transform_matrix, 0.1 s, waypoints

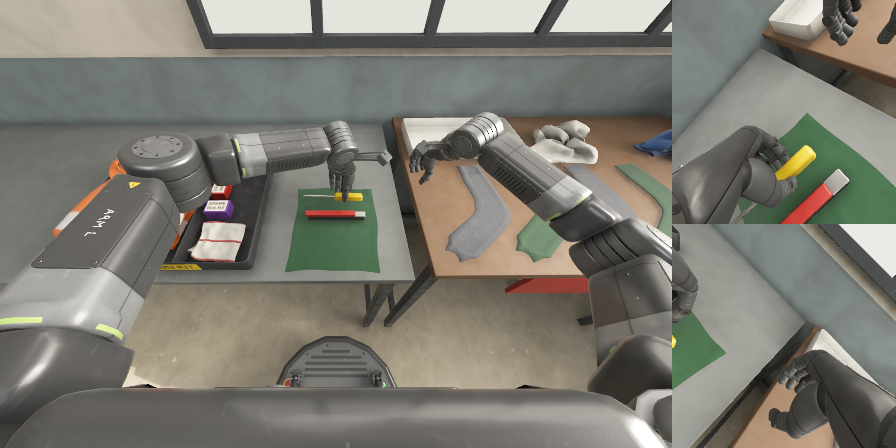R 602 -248 92, 0 0 -100, 97 22 0, 36, tips 15 21 124, 21 72 125, 4 72 125, -13 73 122, -28 75 110. L 554 -29 53, -23 4 -97, -96 16 24, 15, tips 16 -32 124, 21 -63 125, 4 -61 125, -13 -59 122, -27 -60 109. Base. Head 0 52. Camera 93 -2 559, 57 0 -82, 0 -100 0
right matrix: -0.225 0.974 0.003 0.602 0.974 0.225 0.004 -0.248 0.003 0.004 -1.000 0.092; gripper: 0.036; thumb: 0.015 0.021 0.124; index: 0.021 0.072 0.125; middle: 0.004 0.072 0.125; ring: -0.013 0.073 0.122; little: -0.028 0.075 0.110
left matrix: -0.165 -0.959 -0.232 0.554 -0.986 0.159 0.045 -0.029 -0.006 0.236 -0.972 0.053; gripper: 0.015; thumb: 0.016 -0.032 0.124; index: 0.021 -0.063 0.125; middle: 0.004 -0.061 0.125; ring: -0.013 -0.059 0.122; little: -0.027 -0.060 0.109
base: 0.000 0.000 0.000
head: 0.002 0.908

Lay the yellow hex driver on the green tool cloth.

right matrix: -0.225 0.974 0.003 0.602 0.974 0.225 0.004 -0.247 0.003 0.003 -1.000 0.092; thumb: 0.015 0.022 0.124; index: 0.020 0.073 0.125
left matrix: -0.154 -0.960 -0.232 0.551 -0.988 0.150 0.035 -0.031 0.001 0.235 -0.972 0.048; gripper: 0.001; thumb: 0.015 -0.057 0.114; index: 0.020 -0.048 0.120; middle: 0.004 -0.052 0.121; ring: -0.012 -0.056 0.121
base: 0.000 0.000 -0.001
head: -0.003 0.908
